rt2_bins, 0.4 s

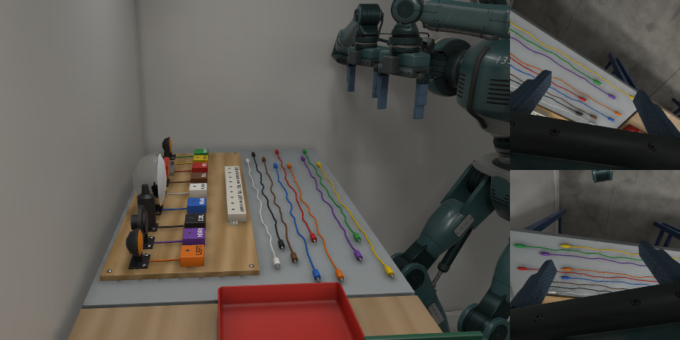R 358 -211 257, 0 0 -100, 0 100 0, 110. L 512 131 277, 0 0 -100, 0 100 0, 110. Base. Camera 1276 1019 494, -40 -86 -30, -91 42 0

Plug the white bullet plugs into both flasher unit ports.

0 128 128 128 128 128 128 0 128 128 128 128 128 128 0 171 156 109
